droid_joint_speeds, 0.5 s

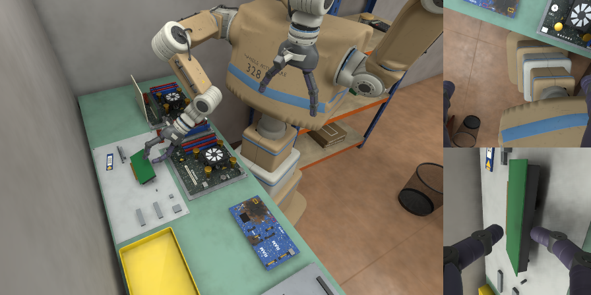R joints 101 -6 -135 103 -80 -40 49, 489 -196 43, 73 -28 -63, -59 20 -78, 27, tips 0 -22 146, 0 22 147. L joints 161 17 -111 108 -70 62 -90, 279 154 352, 0 0 -100, 0 -100 0, 126, tips 0 75 146, 0 -74 147. Torso joints 458. Base. Camera 804 376 719, -55 -44 -71, -65 76 3

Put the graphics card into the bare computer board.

[-0.04, -0.02, -0.02, -0.03, -0.02, -0.03, 0.07, 0.78, 0.000, 0.000, 0.000, 0.000, 0.000, 0.000, 0.00, 0.00, 0.00, 0.00, 0.00, 0.00, 0.00, 0.00, 0.000, 0.000, 0.000, 0.000, 0.000, 0.000, 0.000, 0.000, 0.000, 0.000]
